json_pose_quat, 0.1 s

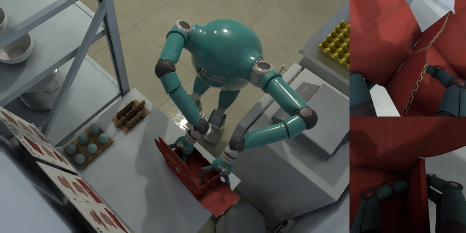R 661 70 14, 72 -22 -66, -26 -96 4, 7, tips 0 -9 129, 12 19 132, -12 12 131. L 669 283 57, 71 -6 -70, 13 -97 22, 54, tips 0 36 132, 12 -37 133, -12 -34 133. Base. Camera 1053 287 1376, -40 -21 -89, -53 84 4
{"right": {"position": [0.661, 0.070, 0.014], "rotation": [0.072, 0.904, -0.113, 0.407], "gripper": 0.007, "thumb": [0.000, -0.009, 0.129], "index": [0.012, 0.019, 0.132], "middle": [-0.012, 0.012, 0.131]}, "left": {"position": [0.669, 0.283, 0.057], "rotation": [0.075, 0.916, 0.103, 0.380], "gripper": 0.054, "thumb": [0.000, 0.036, 0.132], "index": [0.012, -0.037, 0.133], "middle": [-0.012, -0.034, 0.133]}, "base": [0.000, 0.000, 0.000]}

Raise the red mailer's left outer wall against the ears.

{"right": {"position": [0.659, 0.075, 0.015], "rotation": [0.063, 0.905, -0.094, 0.410], "gripper": 0.000, "thumb": [0.000, -0.003, 0.124], "index": [0.012, 0.002, 0.124], "middle": [-0.012, 0.002, 0.125]}, "left": {"position": [0.670, 0.281, 0.055], "rotation": [0.071, 0.918, 0.091, 0.380], "gripper": 0.051, "thumb": [0.000, 0.035, 0.133], "index": [0.012, -0.032, 0.133], "middle": [-0.012, -0.034, 0.134]}}
